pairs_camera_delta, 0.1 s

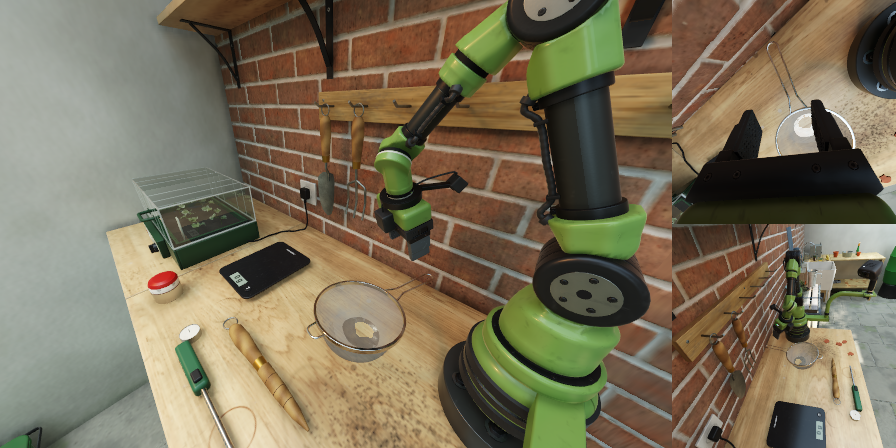R 143 33 447, 30 75 59, 32 50 -80, 62. Camera 1305, 0 -88 -47

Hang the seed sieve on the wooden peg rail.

position x=+5 y=+43 z=+22 rotation rx=-3.3 ry=-11.9 rz=-7.3
